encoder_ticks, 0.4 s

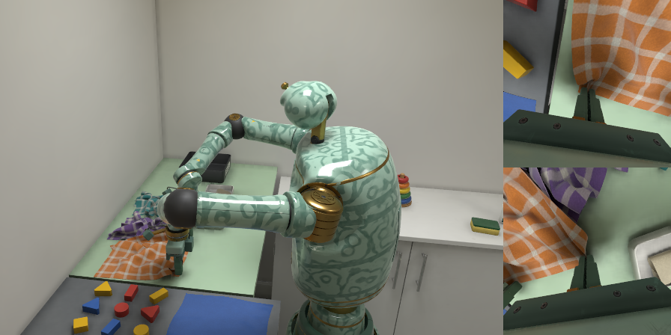R joints 108 20 -112 94 -110 82 54, 513 -73 30, 0 0 -100, -9 -100 0, 2. L joints 114 22 -123 101 -104 70 60, 494 106 14, 0 0 -100, 10 -99 0, 2. Torso joints 227. Base. Camera 128 1188 857, 13 -91 -40, -99 -15 3
3275,2271,770,3114,793,2980,2663,2,3341,2303,646,3194,861,2848,2736,2,227,0,0,2048

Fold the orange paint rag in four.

3280,2274,771,3120,794,2983,2664,0,3343,2302,647,3197,860,2848,2741,0,227,0,0,2048
